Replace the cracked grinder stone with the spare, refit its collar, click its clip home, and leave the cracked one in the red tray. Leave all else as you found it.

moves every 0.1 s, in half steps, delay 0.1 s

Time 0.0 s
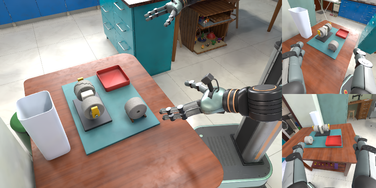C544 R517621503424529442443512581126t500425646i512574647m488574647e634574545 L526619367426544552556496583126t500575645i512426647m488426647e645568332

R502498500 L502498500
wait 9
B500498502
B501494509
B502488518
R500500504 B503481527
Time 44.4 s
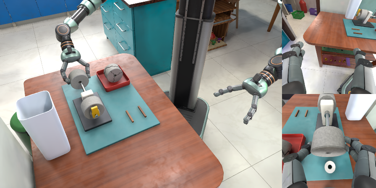C544 R424664447534558426411493455076t500451646i512544646m488544646e448602552 L584656392421544456450496586126t500575645i512426647m488426647e667605484

hold
R502494502
hold
R504492500
R507492493498500500500
R513490485496498498500
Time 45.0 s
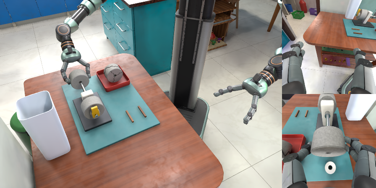C544 R424663447534558426411493455076t500451646i512544646m488544646e448602552 L584656392421544456450496586126t500575645i512426647m488426647e667605484

R516492478
R516492474
R519494470
R522494464
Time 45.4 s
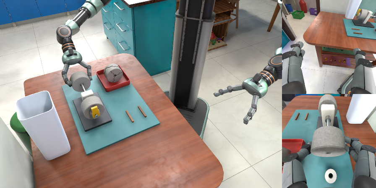C544 R428663441535556425411493454076t500451646i512544646m488544646e450606547 L584656392421544456450496586126t500575645i512426647m488426647e667605484

R526494457
R527494453
R528494455
R522494462
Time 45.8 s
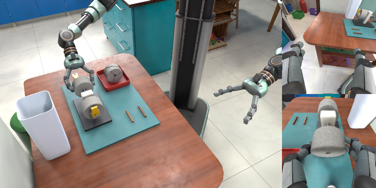C544 R432663432535556425411493454076t500451646i512544646m488544646e453610542 L584656392421544456450496586126t500575645i512426647m488426647e667605484

R516494476
R513494485
R505494493
hold
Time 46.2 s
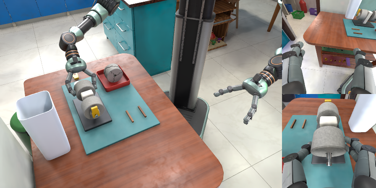C544 R435663427535556425411493454076t500451646i512544646m488544646e456613537 L584656392421544456450496586126t500575645i512426647m488426647e667605484

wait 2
R504496500t500514499i500489499m500489499
Rt500499500i500500501m500500501
Rt500499500i500501500m500501500
Rt500498500i500503500m500503500
Rt500497500i500503500m500503500
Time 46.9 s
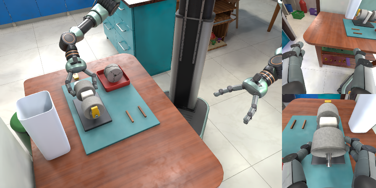C544 R435663426535556425411493454081t500449646i512546646m488547647e456613536 L584656392421544456450496586126t500575645i512426647m488426647e667605484

Rt500493500i500509500m500508500
Rm500509500
Rt500497500i500506500m500506500
hold
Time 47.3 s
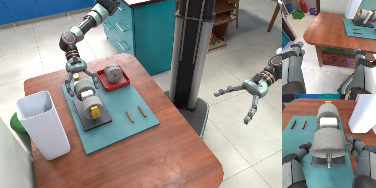C544 R435663426535556425411493454094t500443646i512554646m488554647e456613536 L584656392421544456450496586126t500575645i512426647m488426647e667605484

Rt500501500
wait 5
R500498502
R498500502
hold
hold
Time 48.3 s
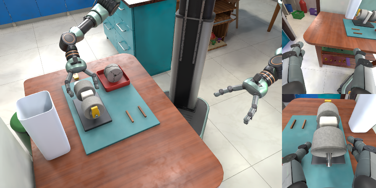C544 R435663427535556425411493454094t500444646i512555646m488555647e456613536 L584656392421544456450496586126t500575645i512426647m488426647e667605484

hold
R492486519
R482476540
R474468559502500502500
R471464567504500502500t500504500i500495500m500496500
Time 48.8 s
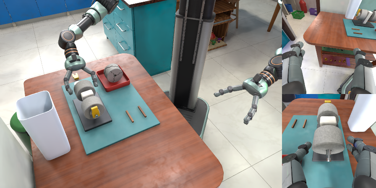C544 R432660432535556425411493454094t500444646i512555646m488555647e452608544 L584656392421544456450496586126t500575645i512426647m488426647e667605484

R470470561513500507500t500512499i500488498m500488499
R473482553523500510500i500488498
R480496536529500513500t500509498i500494501m500490496
R485502528532502515500t500505497i500496498
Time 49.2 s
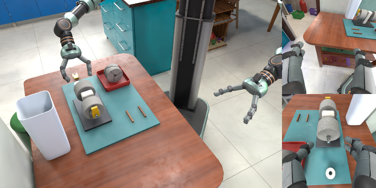C544 R427656443532564431412494454076t500453645i512545645m488546646e445600551 L584656393421544456450496586126t500575645i512426647m488426647e667605484

R488506523531502513500t500495501i500495499m500497500
R486506523531502513500t500506501i500489496m500491498
R486506523532500515500t500502498i500500498m500500499
R488508523532500515500i500502499
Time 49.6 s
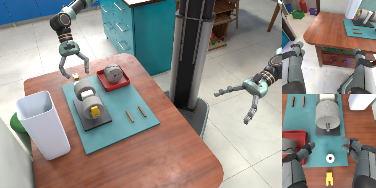C544 R423657449524581447411496454068t500455645i512539644m488540644e443597551 L584656392421544456450496586126t500575645i512426647m488426647e667605484

R490512521529502513500
R490516517527502513500t500501496i500498494m500498494
R491518515527502511500t500507492i500491488m500490488
R493520515525500512500t500510489i500494493m500496495
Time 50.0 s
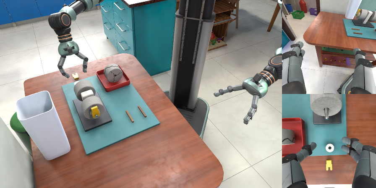C544 R421661453515593466411498454063t500459641i512539642m488539641e445601545 L584656392421544456450496586126t500575645i512426647m488426647e667605484

R495524513523500512500t500509497i500498501m500498501
R495528511523500512500t500496502i500499497m500499497
R495532509523502510500t500497500i500497496m500497495
R497532508521502510500t500498496
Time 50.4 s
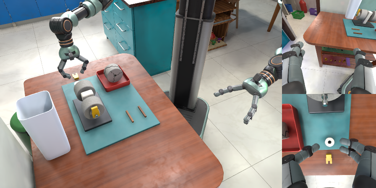C544 R419667456507599485411499454049t500466636i512532634m488532634e451609535 L584656392421544456450496586126t500575645i512426647m488426647e667605484

R497532508521500510500t500504494m500499498
R499528508519500508500t500507497i500497498m500496498
R500516504513500505500t500501499i500500499m500499500
R500506502504500504500t500501501i500498499m500497499
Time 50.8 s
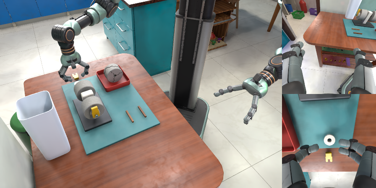C544 R418673458501600498411501454045t500468630i512530631m488530631e455612529 L584656392421544456450496586126t500575645i512426647m488426647e667605484

Rt500499500i500502501m500502501
Rt500500499
hold
Rm500501500
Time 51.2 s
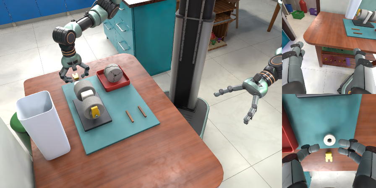C544 R418674458500600500411500454045t500469630i512531631m488531631e456613528 L584656392421544456450496586126t500575645i512426647m488426647e667605484

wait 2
R502520502
R502542500
R502540500
R500524500
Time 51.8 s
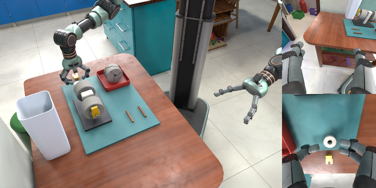C544 R418680458500600500411500454045t500469629i512531631m488531631e458614526 L584656392421544456450496586126t500575645i512426647m488426647e667605484

R500516502
R502512502
R500508502
R500502502
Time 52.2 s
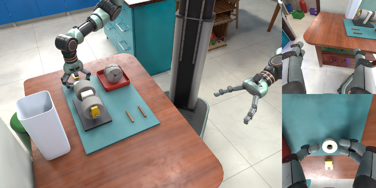C544 R418683458500600500411500454045t500469629i512531631m488531631e459615525 L584656392421544456450496586126t500575645i512426647m488426647e667605484

hold
Rt500505500i500496500m500496500
Rt500513500i500488500m500488500
Ri500488500m500488500
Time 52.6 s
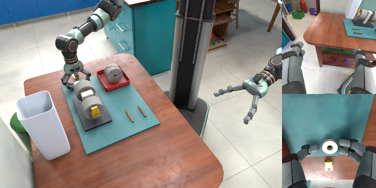C544 R418683458500600500411500454041t500471630i512529631m488529631e459615525 L584656392421544456450496586126t500575645i512426647m488426647e667605484

Rt500502500i500498500m500498500
Rt500500498i500499499m500499499
Rt500506495i500495496m500495496
Rt500512493i500490495m500490495
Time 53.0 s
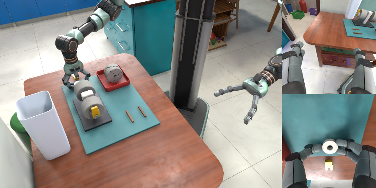C544 R418683458500600500411500454030t500476629i512523631m488523631e459615525 L584656392421544456450496586126t500575645i512426647m488426647e667605484

hold
Rt500512495i500488496m500488496
hold
Rt500513495
Rt500513494i500488495m500488495
hold
R500494500
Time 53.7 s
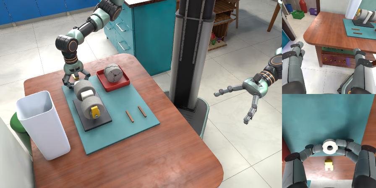C544 R418684458500600500411500454027t500478629i512522630m488522631e459615525 L584656392421544456450496586126t500575645i512426647m488426647e667605484

R500476500496500498500
R502458500492500497500
R504460500481500490500
R504470498470500485500
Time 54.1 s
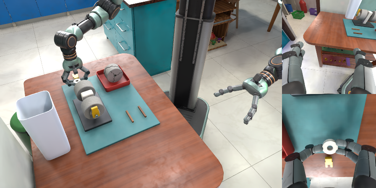C544 R418678457502600496411500454027t500478629i512522630m488522631e457614528 L584656392421544456450496586126t500575645i512426647m488426647e667605484

R504476496466500481500
R505480493466500481500
R505480493464500480500
R505482493464500482500
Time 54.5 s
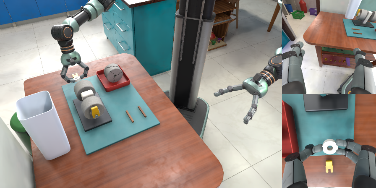C544 R420673455516594469411500454027t500478629i512522630m488522631e449607541 L584656392421544456450496586126t500575645i512426647m488426647e667605484

R506482495464500482500
R506482495466500481500
R505482493464500482500
R505482491464500482500
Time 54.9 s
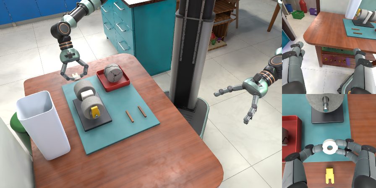C544 R421670453526582450411500454027t500478629i512522630m488522631e447603547 L584656392421544456450496586126t500575645i512426647m488426647e667605484

R507484491464500480500
R509486489466500481500
R511490489466502481500
R513492487464500482500
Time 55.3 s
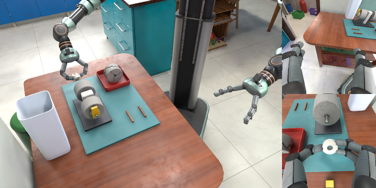C544 R422667450536563431411500454027t500478629i512522630m488522631e447602550 L584656392421544456450496586126t500575645i512426647m488426647e667605484

R512494483464500482500
R514496480464500482500
R516498480466500481500
R516498478466500483500
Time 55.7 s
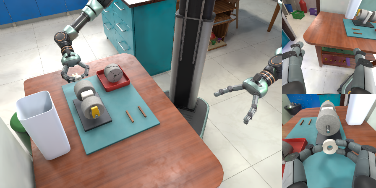C544 R425665446542538418411500454027t500478629i512522630m488522631e450607545 L584656392421544456450496586126t500575645i512426647m488426647e667605484

R514498479466500483500
R514500480466500483500
R514500482468500483500
R513500485475500486500
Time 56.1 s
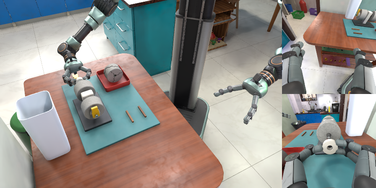C544 R428665442545511411411500454027t500478629i512522630m488522631e454612532 L584656392421544456450496586126t500575645i512426647m488426647e667605484

R507498491487500493500
R504498498496500498500
hold
hold
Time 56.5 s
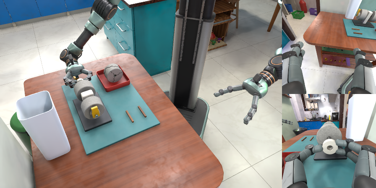C544 R429665440545500411411500455027t500478629i512522630m488522630e454611521 L584656392421544456450496586126t500575645i512426647m488426647e667605484

hold
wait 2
R504496498502502500500
R509494491t500512495i500488494m500488494
R515496484
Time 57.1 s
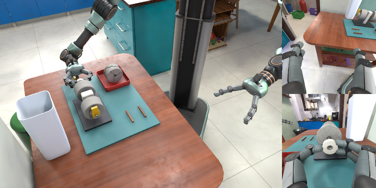C544 R429665439545501411411500455027t500478629i512522630m488522631e454612522 L584656392421544456450496586126t500575645i512426647m488426647e667605484

R514496479
R514498475500502502500
R515498472
R514498479500500500500
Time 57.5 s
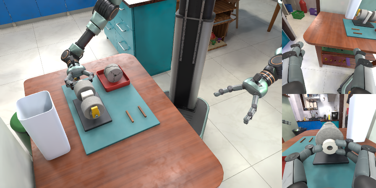C544 R432664434544502410410500456026t500478629i512521630m488522630e457613522 L584656392421544456450496586126t500575645i512426647m488426647e667605484

R511498485
R505500493
hold
hold
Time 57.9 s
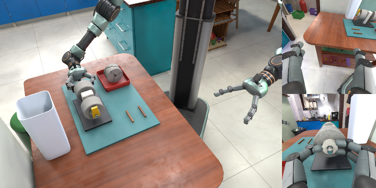C544 R433664431544501410410500456026t500478629i512521630m488522630e457614521 L584656392421544456450496586126t500575645i512426647m488426647e667605484

Rt500510496i500492496m500491496
Rt500503499i500497499m500497499
Rt500499500i500501500m500501500
Rt500498500i500502500m500502500
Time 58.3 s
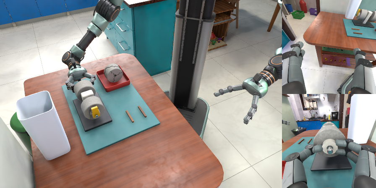C544 R433664431544502410410500456028t500477629i512522630m488522630e457614520 L584656392421544456450496586126t500575645i512426647m488426647e667605484

R502498500t500497500i500503500m500503500
R502498500t500496500i500504500m500504500
Rt500492501i500507500m500506500
Rt500491502i500508500
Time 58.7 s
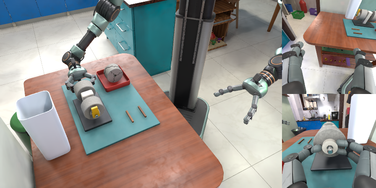C544 R434664431544502410410500456034t500474629i512525630m488525630e457614521 L584656392421544456450496586126t500575645i512426647m488426647e667605484

Rt500492502
Rt500494502i500502501
Rt500496501
Ri500499500
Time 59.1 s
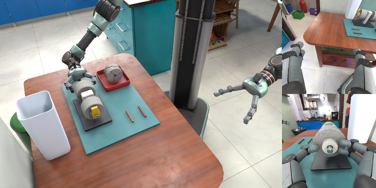C544 R433664431544502410410500456046t500467630i512531630m488529630e457614520 L584656392421544456450496586126t500575645i512426647m488426647e667605484

hold
Rt500503500i500497499m500498499
Rt500506499i500495499m500495499
Rt500507499i500495499m500495499
Rt500501500i500501501m500502501
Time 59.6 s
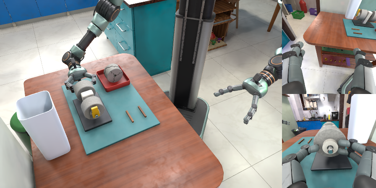C544 R434664431545502410410500455040t500470629i512528630m488527629e457614520 L584656392421544456450496586126t500575645i512426647m488426647e667605484

Rt500498501
Rt500496501
R495498511i500503501
R487498529t500497501
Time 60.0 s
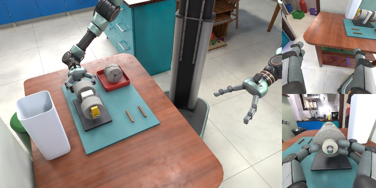C544 R433664431544501410410500456042t500470629i512529630m488529630e457614520 L584656392421544456450496586126t500575645i512426647m488426647e667605484

R477498547504500504500t500499500
R472496557513500507500t500501500
R471494555523500512500
R478494544530500515500t500501500
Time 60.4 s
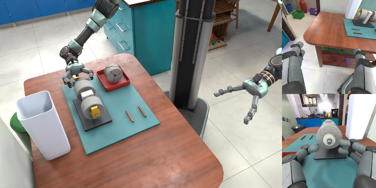C544 R428664441544509411410500456044t500468630i512530631m488530631e455613528 L584656392421544456450496586126t500575645i512426647m488426647e667605484

R483494536532500515500
R483494532532500517500
R483494532532500517500
R483494532532500517500
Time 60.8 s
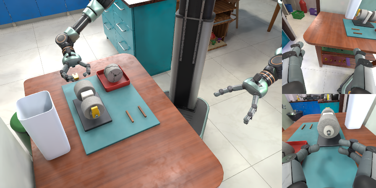C544 R424664448542535416410500456044t500469630i512530631m488530631e451608545 L584656392421544456450496586126t500575645i512426647m488426647e667605484

R483494532534500517500
R485494532534500517500
R485496532534500517500
R485498530532500517500
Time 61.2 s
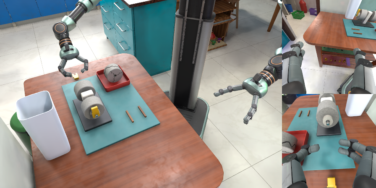C544 R421664455536559428410501456044t500469630i512530631m488530631e446599554 L584656392421544456450496586126t500575645i512426647m488426647e667605484

R485500530532500517500t500502500i500499500m500499500
R485502530534498517500t500505499i500497499m500497499
R487506527534498517500t500502500i500499500m500499500
R486508525534500517500t500504499i500497499m500497499
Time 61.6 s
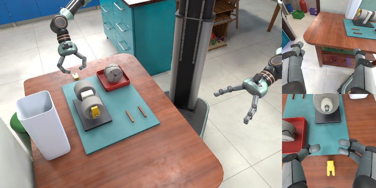C544 R417665462528578445411500455040t500472629i512529630m488528630e441592557 L584656392421544456450496586126t500575645i512426647m488426647e667605484

R486512525534500517500t500499500i500499500m500499500
R486514525534500519500t500502499i500497499m500497499
R488518523532500519500t500498501i500500501m500500501
R490520521532500517500
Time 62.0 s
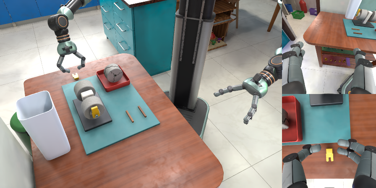C544 R414668467517592465410500455037t500473629i512527630m488526630e441593555 L584656392421544456450496586126t500575645i512426647m488426647e667605484

R488522523534500517500
R488524523534500517500
R490522521532500517500
R492518517528500515500
